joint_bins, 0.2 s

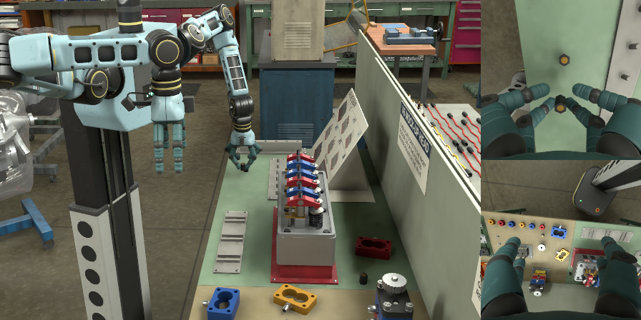R joints 0 111 17 133 -63 87 109, 330 -289 399, 0 0 -100, -44 90 0, 112, tips 19 -66 131, 19 66 131, -19 66 131, -19 -66 131. L joints 39 103 -105 125 -135 38 66, 161 439 54, -3 8 -100, 94 34 0, 26, tips 19 21 109, 19 -21 109, -19 -14 132, -19 14 132. Torso joints 847. Base. Camera 896 -1171 831, -39 83 -40, 91 41 -2

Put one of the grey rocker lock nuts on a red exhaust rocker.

127 129 128 128 128 128 128 255 128 128 128 128 128 128 128 128 128 128 128 128 142 123 147 150 147 167 158 60 128 128 128 128 128 128 128 128 128 128 128 128 128 128 128 128
